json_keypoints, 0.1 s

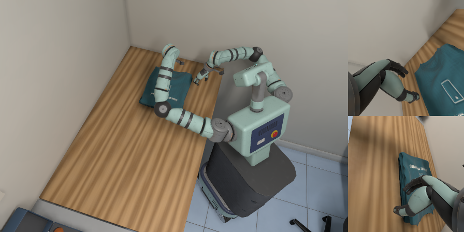R 502 76 931, 11 -24 -97, 13 97 -22, 44, tips 13 11 104, 18 67 105, 3 68 105. L 634 261 1053, 12 18 -98, -84 55 0, 53, tips 12 -6 104, 17 -72 106, 4 -72 106. Base. Camera -257 792 2061, 46 -32 -83, -51 -86 5
{"right": {"points": [488.6, 104.5, 1046.9, 497.7, 45.3, 938.2, 505.9, 107.0, 924.0], "thumb": [13.0, 11.0, 104.4], "index": [17.8, 67.2, 105.4], "middle": [3.2, 67.8, 105.1]}, "left": {"points": [620.4, 239.9, 1170.6, 603.8, 281.0, 1053.3, 664.9, 241.1, 1053.3], "thumb": [12.3, -6.5, 104.5], "index": [17.5, -72.2, 105.7], "middle": [3.7, -71.7, 105.6]}, "base": [0.0, 0.0, 0.000]}

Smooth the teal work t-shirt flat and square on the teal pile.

{"right": {"points": [487.5, 105.5, 1047.5, 496.6, 45.9, 938.8, 504.8, 108.1, 924.5], "thumb": [13.2, 10.8, 104.4], "index": [18.0, 68.0, 105.4], "middle": [3.2, 67.9, 105.1]}, "left": {"points": [594.6, 263.2, 1176.8, 575.1, 306.1, 1059.4, 641.8, 262.6, 1059.4], "thumb": [12.3, -2.5, 104.5], "index": [17.5, -76.2, 105.7], "middle": [3.7, -76.7, 105.6]}, "base": [0.0, 0.0, -0.001]}
